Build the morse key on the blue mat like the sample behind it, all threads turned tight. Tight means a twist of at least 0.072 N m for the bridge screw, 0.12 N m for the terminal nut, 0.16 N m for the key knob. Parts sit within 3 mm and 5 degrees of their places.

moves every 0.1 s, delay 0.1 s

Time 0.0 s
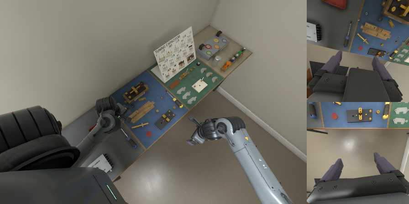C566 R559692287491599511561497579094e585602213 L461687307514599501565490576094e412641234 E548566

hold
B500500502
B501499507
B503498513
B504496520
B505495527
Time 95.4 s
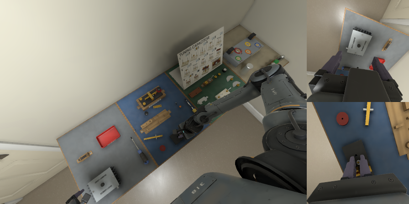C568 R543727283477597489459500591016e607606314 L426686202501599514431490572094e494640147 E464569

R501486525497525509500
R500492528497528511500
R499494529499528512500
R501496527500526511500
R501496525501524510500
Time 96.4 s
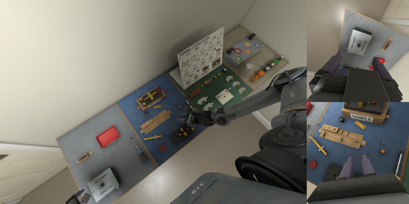C568 R544719311449581528548500588028e621600306 L426686203501599514431490572094e494640147 E464569

R503500527506523507500
R504501526507523507500
R504502525507523507500
R504502525508523506500
R505502525508523504500
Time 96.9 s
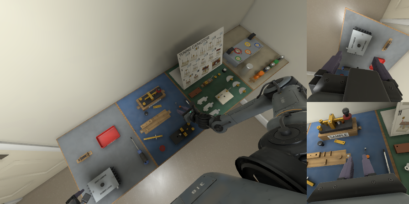C568 R546720326457570558581501559028e618609303 L426686203501599514431490572094e494640147 E464569

R505504523508522504500
R505506521508520503500
R503512513505513501500
R502516506503507500500
R501511503
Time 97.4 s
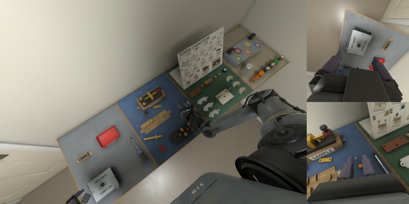C568 R549724336477559577596500529028e610622297 L426686203500599514431490572094e494640147 E464569

hold
hold
R500500500
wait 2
R501507499
R501514499
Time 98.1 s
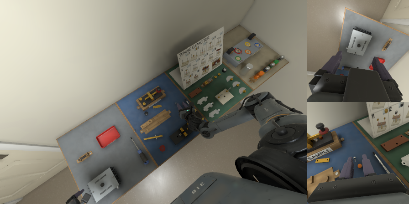C568 R549726337478559578596500528028e608625296 L426686203501599514431490572094e494640147 E464569

R500515499
R500512500
R501506500
hold
R500500500
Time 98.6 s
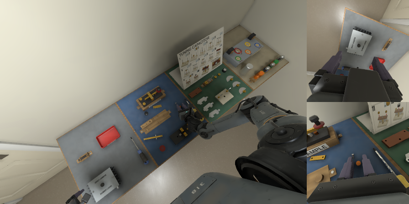C568 R549732336478559578596500528028e605628293 L426686203501599514431490572094e494640147 E464569

R500500500500500500471
hold
hold
hold
hold
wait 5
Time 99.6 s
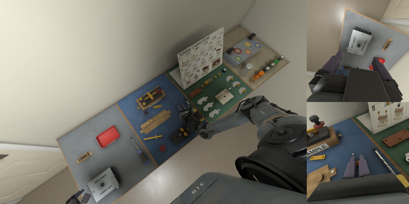C568 R549732336478559578596500528012e605628293 L426686203501599514431490572094e494640147 E464569

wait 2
R500485500
R499470498500498500500
R497469491500489500500e518475515
R494476482500480501500
R493485477500476501500
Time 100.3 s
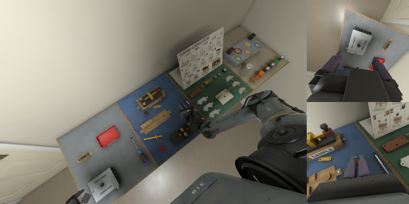C568 R548722334472559576594499535012e610621297 L426686203501599514431490572094e494640147 E464569

R493493475500474500500
R493496475500474500500
R493496475500474501500
R494497474500474501500
R495498474500474500500
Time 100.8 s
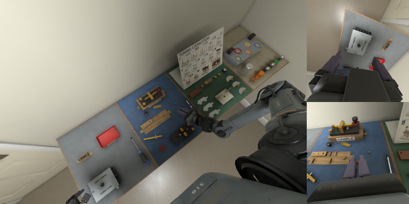C568 R544717321440559555567500574012e617612301 L426686203501599514431490572094e494640147 E464569

R494499474500474500500
R495500474499475500500
R496500473499475500500
R496500473500475500500
R496502473500474500500e493493511
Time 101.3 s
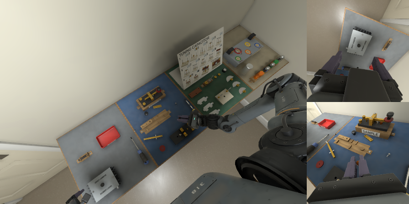C568 R542717306421559520525500597012e619605304 L426686203501599514431490572094e494640147 E464569

R497503473500474500500
R497503474500475500500
R498503473500475500500
R498503473500474500500
R499504474500474500500
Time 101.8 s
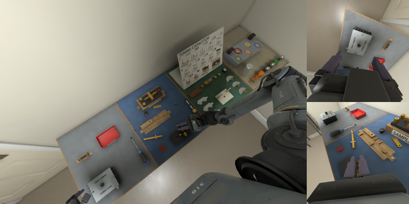C568 R540718291421558481477500597012e615603310 L426686202501599514431490572094e494640147 E464569

R500508477500477499500
R500512480499480499500
R500516487499488500500
R499518495500495500500
R500512498
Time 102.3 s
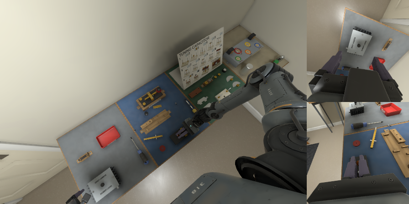C568 R539723280434558453442500581012e605606315 L426686203500599514431490572094e494640147 E464569

R500504500
hold
hold
hold
hold
hold
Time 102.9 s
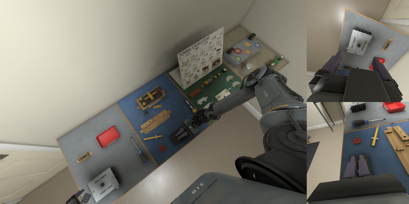C568 R540726279435558452441500581012e603609314 L426686203501599514431490572094e494640147 E464569

R500502500
R500503500
R500504500
R500505500
R500505500
R500504500
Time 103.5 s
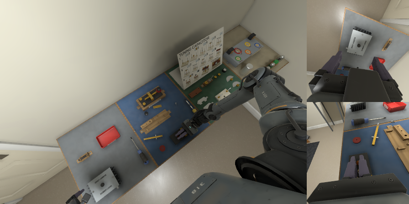C568 R540728279435559452441500581012e602610313 L426686203501599514431490572094e494640147 E464569

hold
hold
hold
R500504500
R500507500
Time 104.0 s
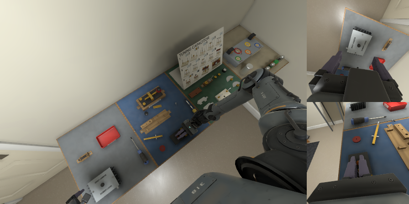C568 R540730279435559452441500581012e601611313 L426686203501599514431490572094e494640147 E464569

hold
R500501500
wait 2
R500500500500500500510
R500500500500500500507
hold
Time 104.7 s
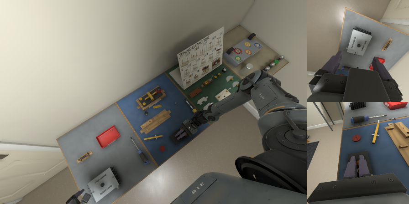C568 R540731279435558452441500581012e601613312 L426686203501599514431490572094e494640147 E464569

hold
hold
hold
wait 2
R498486500500501500500
R493473500500502500506
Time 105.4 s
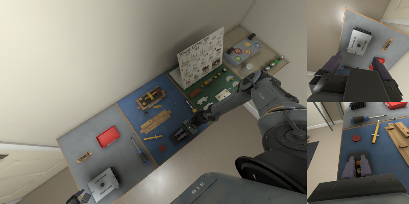C568 R540731279435558452441500581019e601613312 L426686203501599514431490572094e494640147 E464569

R477475500501506500500
R460484498500510499500
R451490497500512499500e490506502
R450494498501513500500
R451499499501513500500
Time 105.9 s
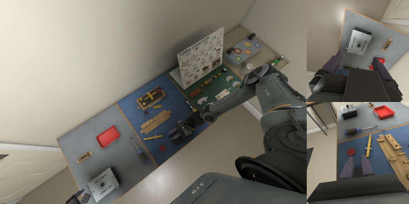C568 R524721279429560462452500588025e602608315 L426686202500599514431490572094e494641147 E464569

R452503498500513499500
R454505498500512499500
R459507499500510499500
R472511500500507499500
R485513499501504500500
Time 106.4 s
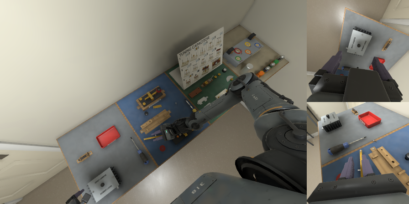C568 R498722278423561479474501596025e592618312 L426686203500599514431490572094e494640147 E464569

R495509500501502500500
R499503500500501500500
hold
hold
hold
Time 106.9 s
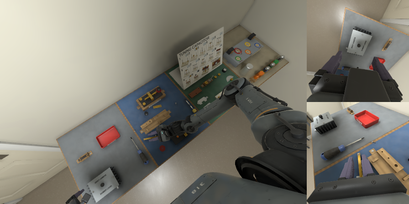C568 R494726278423561482478500598025e588622310 L426686203501599514431490572094e494640147 E464569

hold
R501507501500502500500
R501513501500503500500
R501514499500502500500
R500512500
R500511501
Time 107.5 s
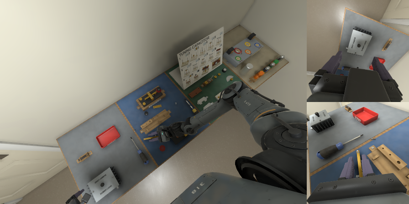C568 R495731278422561485481500598025e587625307 L426686203501599514431490572094e494640147 E464569

R500510500
R500506500
hold
hold
R500500500500500500475
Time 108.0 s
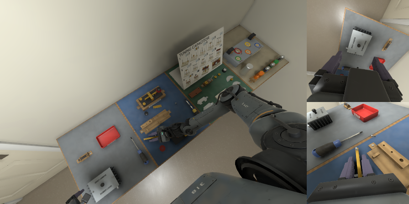C568 R495734278422561485481500598025e585627305 L426686203501599514431490572094e494640147 E464569

hold
hold
hold
hold
hold
hold
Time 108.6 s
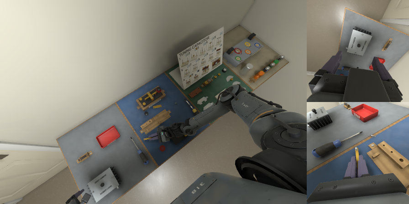C568 R495734278422561485481500598009e585627305 L426686203501599514431490572094e494640147 E464569

hold
R505487500500499500500
R513474500500497500500
R528474504500493500500
R541480503500489500500
R548485502500487500500e522471514
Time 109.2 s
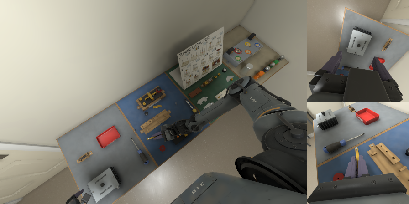C568 R504725279424561479473500596009e592620310 L426686203501599514431490572094e494640147 E464569

R549487503500487500500
R549490504499487501500
R549494503499487500500
R547498503500487500500
R543500503500488500500
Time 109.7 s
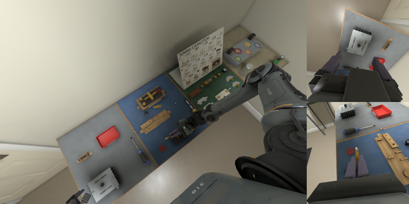C568 R531720280431561461451500587009e604606315 L426686203501599514431490572094e494640147 E464569

R531506502500492500500
R517511501500495500500
R506509500
hold
hold
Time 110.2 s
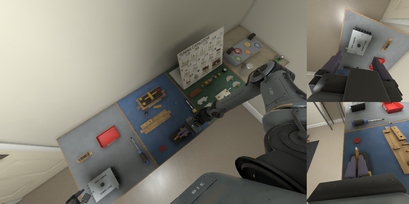C568 R542723281436561453441500581009e606604315 L426686203501599514431490572094e494640147 E464569

hold
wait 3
R501501501
R501503501
R500504501
R500504500
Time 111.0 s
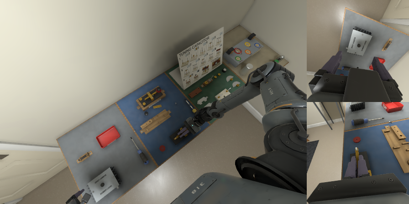C568 R543724281436561453441500581009e605605315 L426686203501599514431490572094e494640147 E464569

R500504500
R500503500
R499502500
hold
hold
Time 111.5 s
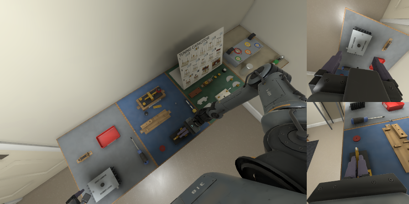C568 R543726281436561453441500581009e604606315 L426686203501599514431490572094e494640147 E464569

hold
R501504500
R501507500
R501506500
hold
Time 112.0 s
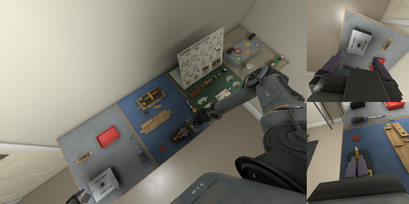C568 R543728281436561453441500581009e604608314 L426686202501599514431490572094e494640147 E464569

hold
R501500501500500500510
R501500501500500500507
hold
hold
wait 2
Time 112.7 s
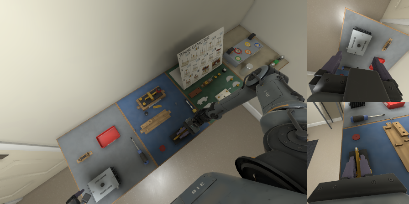C568 R543728281436561454441500581019e604608314 L426686203501599514431490572094e494640147 E464569

hold
hold
R498486502
R495473507499501500518
R487475522499505501500
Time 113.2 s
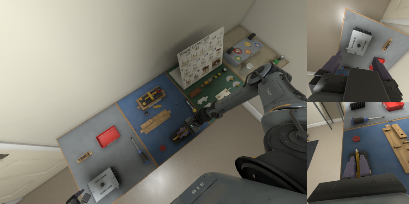C568 R542724282436561454441500581016e605606315 L426686202501599514431490572094e494640147 E464569

R478485535499508501500
R472492541499509501500
R471495543500510502500
R472498543500510502500
R473501543499510501500
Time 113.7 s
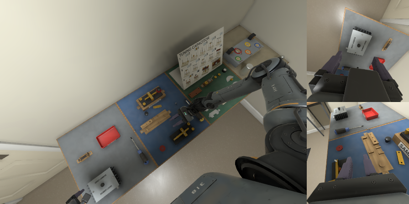C568 R529717302428559464455500589034e605602317 L426686203501599514431490572094e494640147 E464569

R472503543499510501500
R472506543500509501500
R473508542500509501500
R474509541500510502500
R478511534500508501500
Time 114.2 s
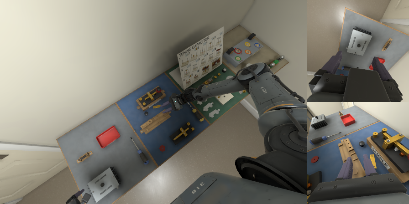C568 R514720326421557476472500596034e596609317 L426686203500599514431490572094e494640147 E464569

R484514525500506500500
R491518515
R497519505501502500500
R500512500
hold
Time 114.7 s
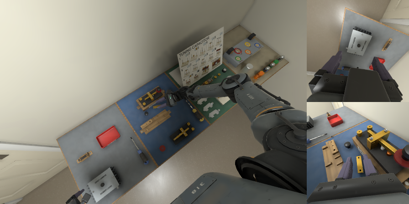C568 R508728335419556483479500598034e585619313 L426686202500599514431490572094e494640147 E464569

R501500501500500500500
R500500500
hold
hold
hold
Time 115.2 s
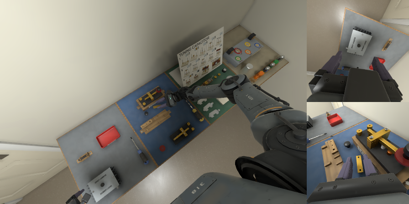C568 R508729335419556483479500598034e585620312 L426686203501599514431490572094e494640147 E464569

R500500500500500500491
hold
hold
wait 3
R500501500
R500507500
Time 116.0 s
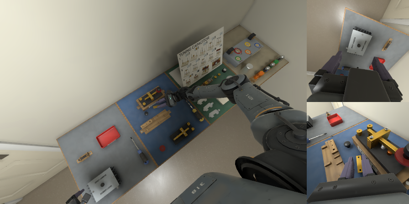C568 R508729335419556483479500598025e585620312 L426686203501599514431490572094e494640147 E464569

R500513500
R499515499
R499512500
R500507500
hold
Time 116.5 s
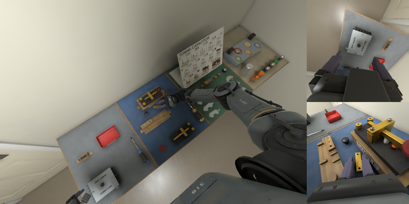C568 R508735335419556483479500598025e579626308 L426686202501599514431490572094e494640147 E464569

hold
R500501500500500500483
hold
hold
R500501500500500499500
hold
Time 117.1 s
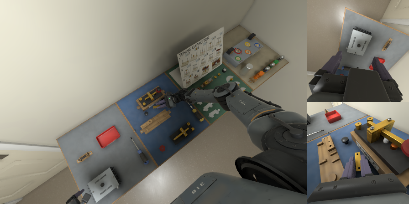C568 R508735336419555483479500598017e579627307 L426686203501599514431490572094e494640147 E464569

hold
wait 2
R503488496500502500500
R508476491500506499500
R518475483500513500500e548471511
R524481472500519501500
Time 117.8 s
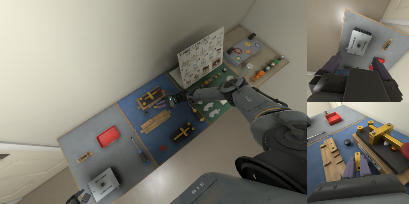C568 R510730334419556486483500599016e587620312 L426686202501599514431490572094e494640147 E464569

R528486464500523501500
R529486465500524500500
R529487467500523500500
R529490467500523501500
R530494465500524501500
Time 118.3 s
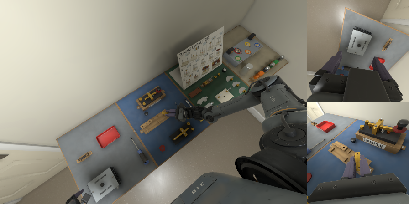C568 R524721317420557521525500597016e611613305 L426686203501599514431490572094e494640147 E464569

R531496465500524501500
R531498465500524500500
R531500465501524500500e503523468
R529501467501523500500e500524464
R526503470501520500500e504521458
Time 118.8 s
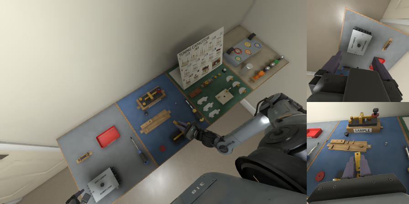C568 R542719297437556554565500576016e618621290 L426686203501599514431490572094e494640147 E464569

R519508478500514500500e505517461
R511512487500508500500e502512471
R504508496e499507484
hold
R500501501500500500500
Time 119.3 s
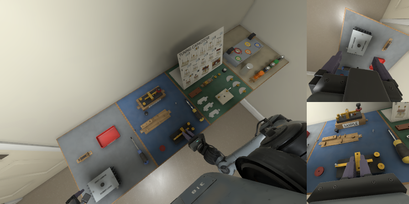C568 R551723287451556567581500559016e619628273 L426686202501599514431490572094e494640147 E464569

hold
hold
hold
hold
R499503500
R499506501
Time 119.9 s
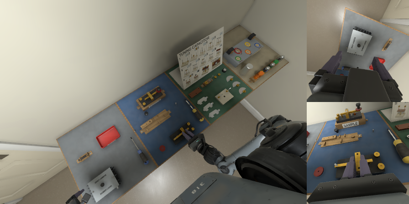C568 R551723287451556567581500559016e619629273 L426686203501599514431490572094e494640147 E464569

R499505501
R500502500
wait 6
R500500500500500500511
hold
hold
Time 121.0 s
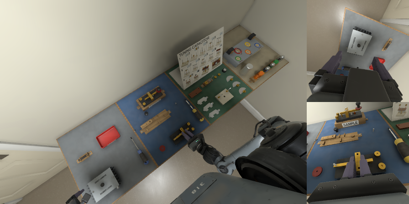C568 R551725287451556567581500559016e618630272 L426686203501599514431490572094e494640147 E464569

hold
hold
hold
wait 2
R500485503499500499500
R499473509497501498503
